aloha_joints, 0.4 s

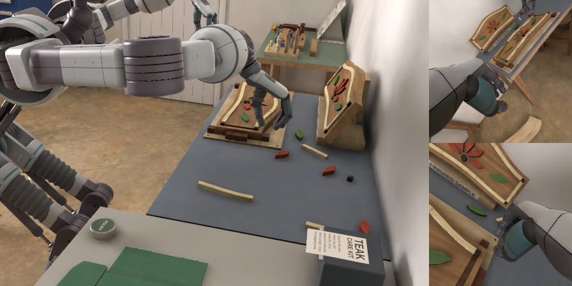R joints 141 33 -102 111 62 -78 86, 763 -8 82, 0 -1 -100, 100 -4 0, 24, tips 21 36 153, 34 81 154, 9 81 154. L joints 148 111 -86 104 110 -84 -34, 454 681 175, 0 0 -100, -86 51 0, 19, tips 21 -38 154, 34 -77 155, 9 -77 155. Torso joints 273. Camera 721 -1272 609, -9 89 -44, 99 13 6
[2.575, 1.937, -1.504, 1.817, 1.924, -1.472, -0.599, 0.16, 0.021, -0.038, 0.154, 0.034, -0.077, 0.155, 0.009, -0.077, 0.155, 2.457, 0.569, -1.773, 1.941, 1.090, -1.357, 1.496, 0.21, 0.021, 0.036, 0.153, 0.034, 0.081, 0.154, 0.009, 0.081, 0.154, 0.273]

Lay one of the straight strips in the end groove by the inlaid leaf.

[2.574, 1.937, -1.507, 1.817, 1.923, -1.469, -0.600, 0.16, 0.021, -0.038, 0.154, 0.034, -0.077, 0.155, 0.009, -0.077, 0.155, 2.432, 0.823, -1.766, 1.893, 1.225, -1.050, 0.878, 0.21, 0.021, 0.036, 0.153, 0.034, 0.081, 0.154, 0.009, 0.081, 0.154, 0.275]
